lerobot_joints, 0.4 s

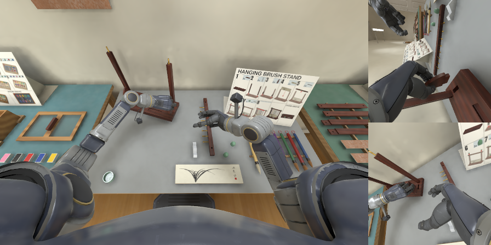R joints 84 29 -96 129 42 -71 88, 405 -66 220, 9 88 -46, 83 -32 -45, 82, tips 15 -2 125, 24 95 126, 7 95 125, -10 40 66, -21 39 60. L joints 46 47 -74 78 91 -52 -115, 578 79 121, 67 -27 -69, 31 95 -7, 6, tips 15 -35 124, 24 -56 126, 6 -56 126, -11 -43 56, -22 -42 51. Torso joints 567. Base. Head 0 57. Camera 103 0 674, 54 0 -84, 0 -100 0
{"right_j1.pos": 83.8, "right_j2.pos": 29.4, "right_j3.pos": -95.6, "right_j4.pos": 129.3, "right_j5.pos": 42.3, "right_j6.pos": -70.9, "right_j7.pos": 87.8, "right_grip.pos": 86, "right_thumb_x.pos": 15.2, "right_thumb_y.pos": -2.1, "right_thumb_z.pos": 124.6, "right_index_x.pos": 23.7, "right_index_y.pos": 95.3, "right_index_z.pos": 125.6, "right_middle_x.pos": 6.5, "right_middle_y.pos": 95.5, "right_middle_z.pos": 125.3, "right_ring_x.pos": -9.8, "right_ring_y.pos": 40.3, "right_ring_z.pos": 66.1, "right_little_x.pos": -20.9, "right_little_y.pos": 38.6, "right_little_z.pos": 59.9, "left_j1.pos": 45.6, "left_j2.pos": 46.7, "left_j3.pos": -73.8, "left_j4.pos": 77.7, "left_j5.pos": 91.2, "left_j6.pos": -52.0, "left_j7.pos": -114.5, "left_grip.pos": 6, "left_thumb_x.pos": 15.4, "left_thumb_y.pos": -35.4, "left_thumb_z.pos": 124.3, "left_index_x.pos": 23.9, "left_index_y.pos": -56.1, "left_index_z.pos": 125.7, "left_middle_x.pos": 5.7, "left_middle_y.pos": -55.8, "left_middle_z.pos": 125.8, "left_ring_x.pos": -10.5, "left_ring_y.pos": -42.8, "left_ring_z.pos": 55.7, "left_little_x.pos": -22.2, "left_little_y.pos": -41.9, "left_little_z.pos": 51.0, "t1.pos": 566.9, "forward.pos": 0.0, "left.pos": 0.0, "turn_left.pos": 0.0, "pan.pos": 0.0, "tilt.pos": 57.4}

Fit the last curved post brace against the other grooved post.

{"right_j1.pos": 84.0, "right_j2.pos": 29.4, "right_j3.pos": -95.8, "right_j4.pos": 129.3, "right_j5.pos": 42.3, "right_j6.pos": -70.8, "right_j7.pos": 87.7, "right_grip.pos": 86, "right_thumb_x.pos": 15.4, "right_thumb_y.pos": -2.2, "right_thumb_z.pos": 124.6, "right_index_x.pos": 23.6, "right_index_y.pos": 95.5, "right_index_z.pos": 125.6, "right_middle_x.pos": 6.5, "right_middle_y.pos": 95.7, "right_middle_z.pos": 125.3, "right_ring_x.pos": -9.9, "right_ring_y.pos": 40.4, "right_ring_z.pos": 65.8, "right_little_x.pos": -20.8, "right_little_y.pos": 39.1, "right_little_z.pos": 59.7, "left_j1.pos": 39.9, "left_j2.pos": 47.8, "left_j3.pos": -71.6, "left_j4.pos": 67.6, "left_j5.pos": 94.5, "left_j6.pos": -48.8, "left_j7.pos": -125.7, "left_grip.pos": 0, "left_thumb_x.pos": 16.5, "left_thumb_y.pos": -46.9, "left_thumb_z.pos": 120.2, "left_index_x.pos": 22.9, "left_index_y.pos": -50.7, "left_index_z.pos": 123.8, "left_middle_x.pos": 5.8, "left_middle_y.pos": -50.7, "left_middle_z.pos": 122.9, "left_ring_x.pos": -10.3, "left_ring_y.pos": -42.6, "left_ring_z.pos": 55.8, "left_little_x.pos": -21.6, "left_little_y.pos": -41.5, "left_little_z.pos": 51.1, "t1.pos": 567.2, "forward.pos": 0.0, "left.pos": 0.0, "turn_left.pos": 0.0, "pan.pos": 0.0, "tilt.pos": 57.2}
